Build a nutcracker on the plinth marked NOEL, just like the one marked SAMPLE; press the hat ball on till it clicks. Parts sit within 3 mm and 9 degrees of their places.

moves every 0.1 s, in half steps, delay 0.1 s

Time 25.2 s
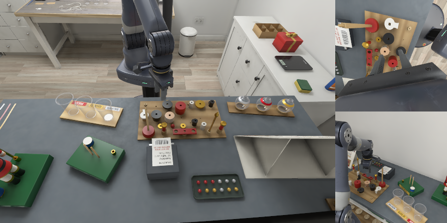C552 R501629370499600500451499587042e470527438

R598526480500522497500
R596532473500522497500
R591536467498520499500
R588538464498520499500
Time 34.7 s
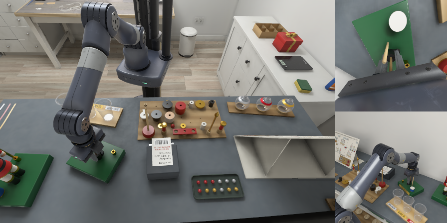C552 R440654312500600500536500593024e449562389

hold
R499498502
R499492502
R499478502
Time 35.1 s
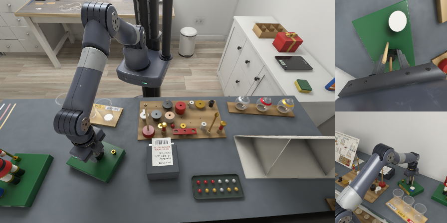C552 R440654312500600501536500593036e449562389

R499454502
R499428502
R500408503
R502398507
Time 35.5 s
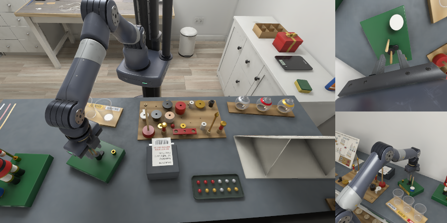C552 R440642312500600500536500593036e450558392

R513404524
R532426556500496500500
R548448580500492500500
R553466589501492498500
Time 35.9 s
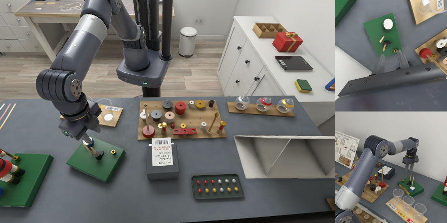C552 R445624320500600500534500594036e452548400

R555476593501492498500
R556480595500492500500
R560484593500492500500
R564486588503490500500
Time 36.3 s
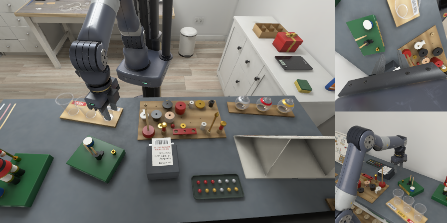C552 R457619340500600500528500596036e458534418

R567488585503490500500
R571490581501490498500
R576492577501490498500
R581492574500490500500
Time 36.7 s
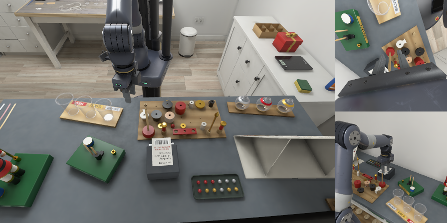C552 R472617358500600500521500598036e462527434

R585494569500490500500
R586496562501490498500
R589500559501490498500
R594502556501490498500
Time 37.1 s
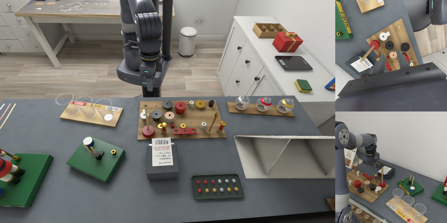C552 R494616375499600500512500599036e466524447

R595506552501490498500
R598512546501490498500
R598518538501490498500
R602524531500490497500
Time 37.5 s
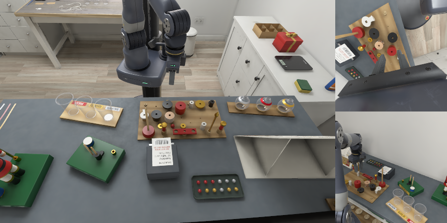C552 R513618384499600501505499600036e469524448

R600532524500490497500
R598538517501490498500
R599544510501490498500
R598548504500492497500
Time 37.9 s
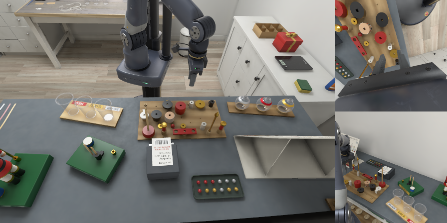C552 R537627389499600501497499600036e483529440

R597554500500492497500
R591556498500492500500
R581556497500492500500
R569554498500494497500
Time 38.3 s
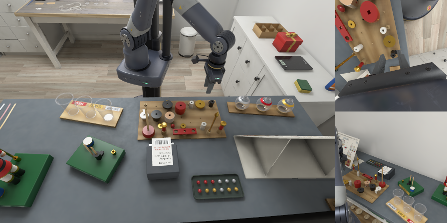C552 R557639389498600501490499600036e499538433

R548550499500496497500
R524546499
R508536499
R500526500
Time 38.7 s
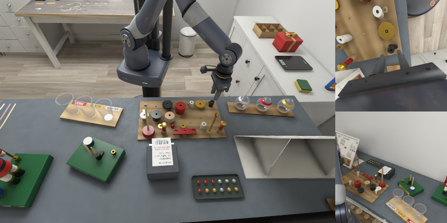C552 R564648389499600501489499599036e506543430

R497516500
R497508500
hold
R500500500
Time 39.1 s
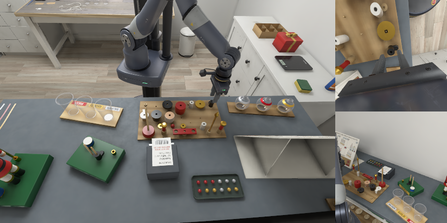C552 R564652389499600501489499599036e507544429

hold
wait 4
R496500499
hold
hold
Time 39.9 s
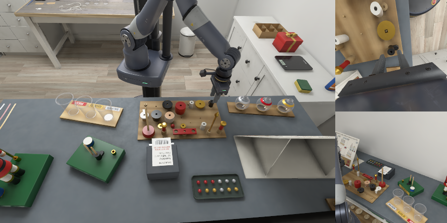C552 R564652389499600501489499599036e508545429

hold
R499506502500504500500
R499516502500508500500
R499532502
R497542500
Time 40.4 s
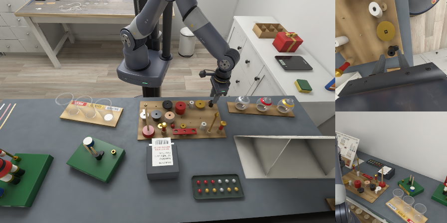C552 R564654389499600501492499600036e508545428

R497534500
R497520500
R500508500498502499500
hold
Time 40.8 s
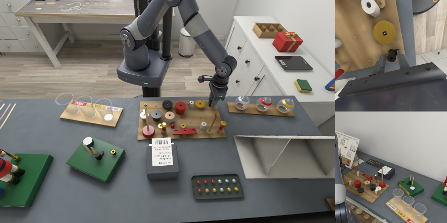C552 R564661389499600501492499600036e511548426

R499498502500500500500
hold
R499498502500500500465
hold
hold
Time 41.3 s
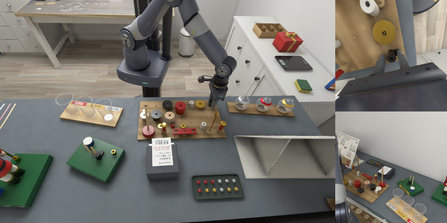C552 R564661389499600500493499600031e511549426

hold
R497496500
R497486500
R496470499
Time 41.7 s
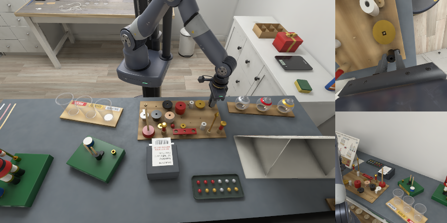C552 R564661389499600500493499600023e511548426

R488444495
R476424488500502500500
R457416477500504500500
R442420469500506500500
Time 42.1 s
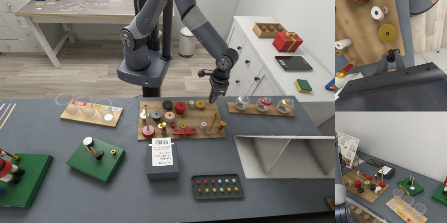C552 R561650387500600500494500600023e505543429

R432422463500506500500
R427424462500508500500
R426426461502508501500
R424432460502506501500
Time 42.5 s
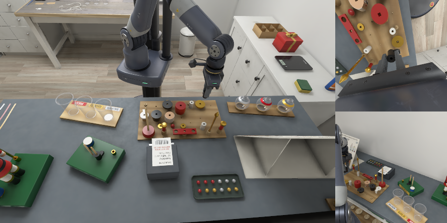C552 R546631378500600501499499600023e490534432

R421438457499506502500
R415442455499508502500
R414452453499510502500
R411460451500510500500
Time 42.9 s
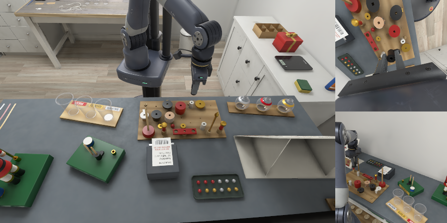C552 R531619370500600501504499600023e482531433

R408466451500508500500
R406474450499508502500
R406484450499508502500
R405490448502510501500
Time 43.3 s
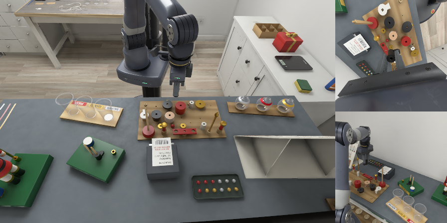C552 R511612359500600501511499599023e474530432

R405498448500510500500
R402504449499508502500
R402506449499508502500
R405510448499510502500
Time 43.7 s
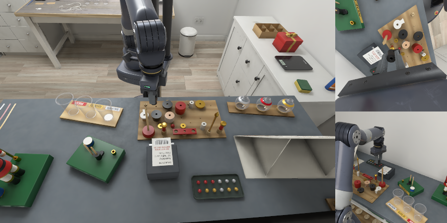C552 R490611347500600501517499598023e469531426

R405516448499510502500
R404518450500508500500
R406520450500508500500
R406524450499510502500
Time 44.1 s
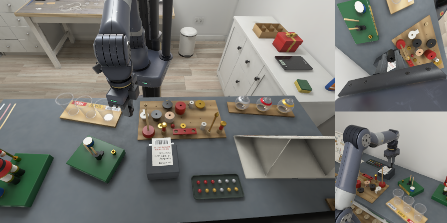C552 R469614336500600501524499597023e462535417

R408526451499510502500
R409526452499508502500
R420524459499508502500
R432522466499506502500
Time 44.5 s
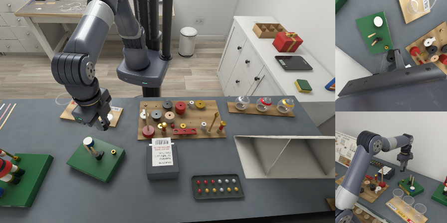C552 R449620324500600501531499595023e455543406

R447516473497504500500
R460512479498504499500
R472508487500504500500
R481506492
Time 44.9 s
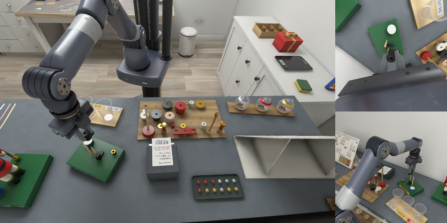C552 R437624317500600500535499594023e449549400

R490502497
R496500499
hold
hold
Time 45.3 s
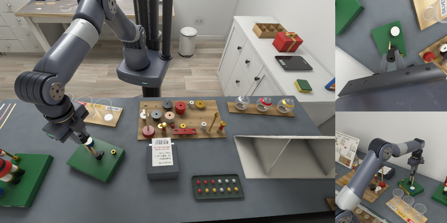C552 R434626316500600501536499593023e448551398

hold
hold
hold
R500498506
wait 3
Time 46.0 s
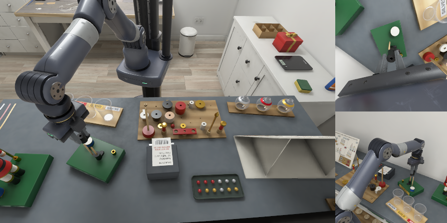C552 R434626316500600501536499593023e448551398

R494506498
R488516495
R490522497
R494522500
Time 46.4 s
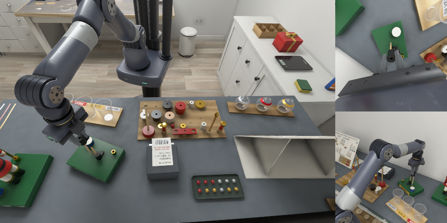C552 R433628315500600501536499593023e447553397

R497522503
R497526503
R499538502
R499552502
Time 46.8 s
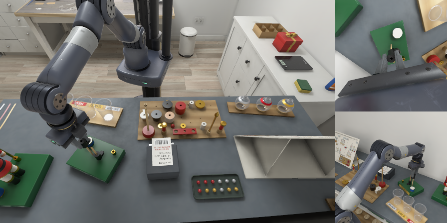C552 R432636315500600501536499593023e446555395

R500560503
R500562503
R500556503
R500548503
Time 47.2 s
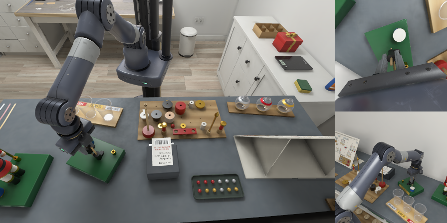C552 R432649315500600501536499593023e446558392

R499534502
R499520502
hold
hold
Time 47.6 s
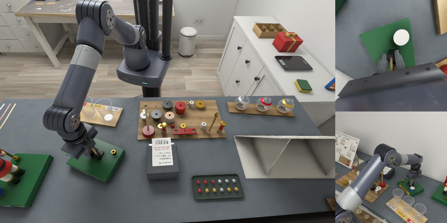C552 R432654315500600501536499593023e446560391

R500500503500500500515
hold
hold
hold
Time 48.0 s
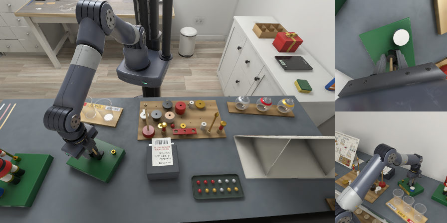C552 R432655315500600501536499593036e446560391

R499496502
R499486502
R499470502
R499442502
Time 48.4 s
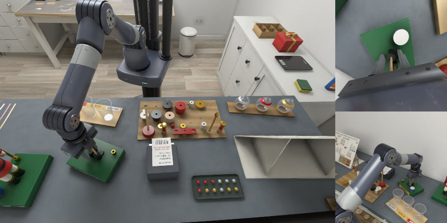C552 R432653315500600501536499593038e446560391

R503418503
R518404510500492500500
R535404517500482500500
R550406524500476500500
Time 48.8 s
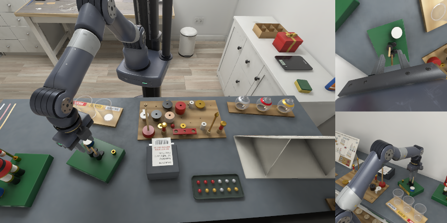C552 R435635316500600500532500595038e447554395

R561416530500470500500
R568424531500466500500
R572428532501466498500
R574436533501464498500
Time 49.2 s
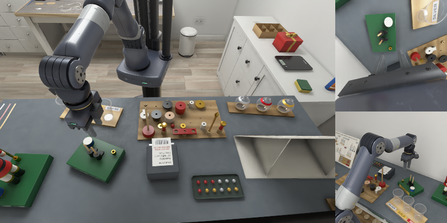C552 R449617322500600500509500600038e454544404

R574448536501464498500
R574460536500464500500
R575468535500462500500
R575478535501464498500
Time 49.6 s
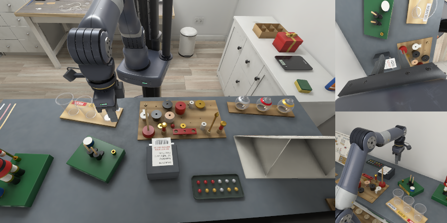C552 R467606330500600500477500597038e462537414

R575486535501464498500
R575494535500462500500
R574502533500462500500
R572514532501464498500
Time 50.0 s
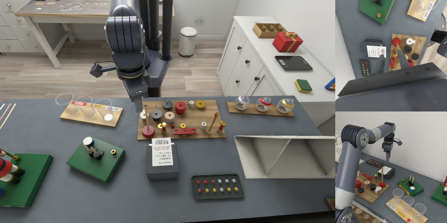C552 R482604337500600500454500589038e466535419

R574524533501464498500
R575536535500464500500
R574548533500464500500
R569562532501466498500
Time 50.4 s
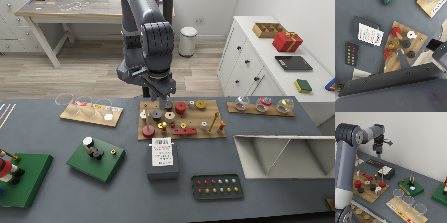C552 R499611343499600500431499573038e472534422

R568574531500466497500
R562578529498470499500
R558582528500472500500
R552584525500472500500
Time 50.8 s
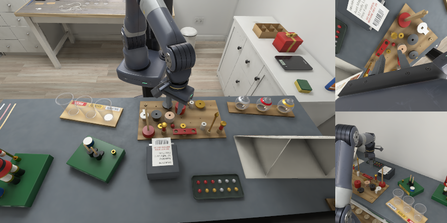C552 R514628350499600501416499554038e479536420

R550586524501474498500
R543580520500478497500
R533568517498484499500
R517554511500492500500
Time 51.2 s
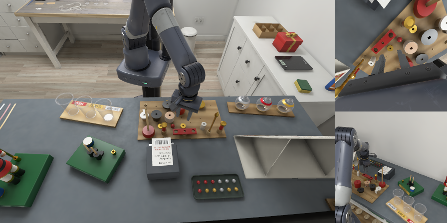C552 R524646354500600501407500537038e487541416

R505542504500496500500
R499530502
R499518502
R499512502
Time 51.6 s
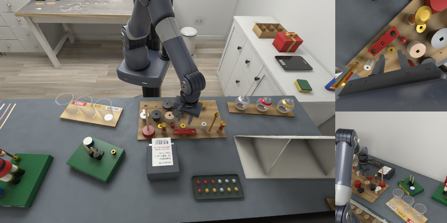C552 R526655355499600501406499535038e490545413

hold
R499500502
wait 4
R497498500
hold
hold
hold
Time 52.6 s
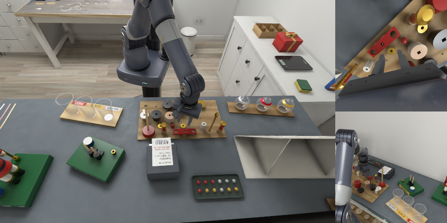C552 R526656355499600501406499535038e491546412

R497508503
R497520503
R499530502
R499536502
R499528502
